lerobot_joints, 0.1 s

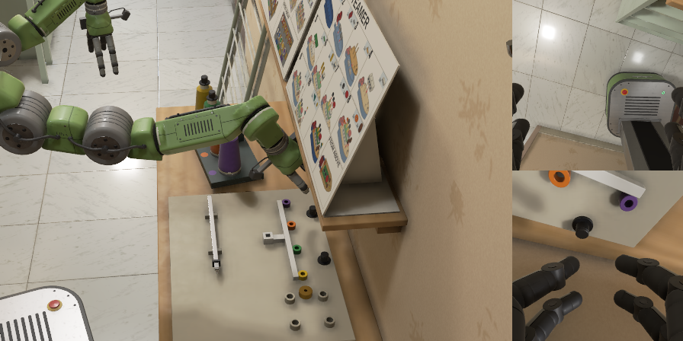R joints 21 31 37 38 43 -91 -92, 737 -380 111, 53 9 -84, -14 99 1, 31, tips 18 -23 146, 18 24 147, -18 23 146, -18 -23 146. L joints 18 -33 96 54 70 -160 142, 427 308 127, 0 0 -100, 0 -100 0, 126, tips 18 74 147, 18 -74 147, -18 -74 147, -18 74 147. Torso joints 731. Base. Camera 123 -1537 1144, 31 73 -61, 92 -38 1
{"right_j1.pos": 21.4, "right_j2.pos": 30.6, "right_j3.pos": 36.7, "right_j4.pos": 37.7, "right_j5.pos": 43.4, "right_j6.pos": -91.0, "right_j7.pos": -91.9, "right_grip.pos": 25, "right_thumb_x.pos": 18.4, "right_thumb_y.pos": -23.2, "right_thumb_z.pos": 146.4, "right_index_x.pos": 18.4, "right_index_y.pos": 23.8, "right_index_z.pos": 146.7, "right_middle_x.pos": -18.4, "right_middle_y.pos": 23.1, "right_middle_z.pos": 146.4, "right_ring_x.pos": -18.4, "right_ring_y.pos": -23.1, "right_ring_z.pos": 146.1, "left_j1.pos": 18.0, "left_j2.pos": -33.4, "left_j3.pos": 96.4, "left_j4.pos": 54.0, "left_j5.pos": 70.4, "left_j6.pos": -159.8, "left_j7.pos": 142.4, "left_grip.pos": 100, "left_thumb_x.pos": 18.4, "left_thumb_y.pos": 74.0, "left_thumb_z.pos": 146.6, "left_index_x.pos": 18.4, "left_index_y.pos": -74.1, "left_index_z.pos": 146.5, "left_middle_x.pos": -18.4, "left_middle_y.pos": -74.1, "left_middle_z.pos": 146.5, "left_ring_x.pos": -18.4, "left_ring_y.pos": 74.1, "left_ring_z.pos": 146.5, "t1.pos": 731.3, "forward.pos": 0.0, "left.pos": 0.0, "turn_left.pos": 0.0}

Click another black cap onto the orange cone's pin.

{"right_j1.pos": 21.7, "right_j2.pos": 33.7, "right_j3.pos": 31.5, "right_j4.pos": 35.7, "right_j5.pos": 39.7, "right_j6.pos": -83.9, "right_j7.pos": -93.6, "right_grip.pos": 25, "right_thumb_x.pos": 18.4, "right_thumb_y.pos": -23.2, "right_thumb_z.pos": 146.4, "right_index_x.pos": 18.4, "right_index_y.pos": 23.3, "right_index_z.pos": 146.2, "right_middle_x.pos": -18.4, "right_middle_y.pos": 23.3, "right_middle_z.pos": 146.5, "right_ring_x.pos": -18.4, "right_ring_y.pos": -22.7, "right_ring_z.pos": 146.2, "left_j1.pos": 18.0, "left_j2.pos": -33.5, "left_j3.pos": 96.5, "left_j4.pos": 54.0, "left_j5.pos": 70.4, "left_j6.pos": -159.8, "left_j7.pos": 142.4, "left_grip.pos": 100, "left_thumb_x.pos": 18.4, "left_thumb_y.pos": 74.0, "left_thumb_z.pos": 146.6, "left_index_x.pos": 18.4, "left_index_y.pos": -74.1, "left_index_z.pos": 146.5, "left_middle_x.pos": -18.4, "left_middle_y.pos": -74.1, "left_middle_z.pos": 146.5, "left_ring_x.pos": -18.4, "left_ring_y.pos": 74.1, "left_ring_z.pos": 146.5, "t1.pos": 731.3, "forward.pos": -0.1, "left.pos": -0.1, "turn_left.pos": 0.0}
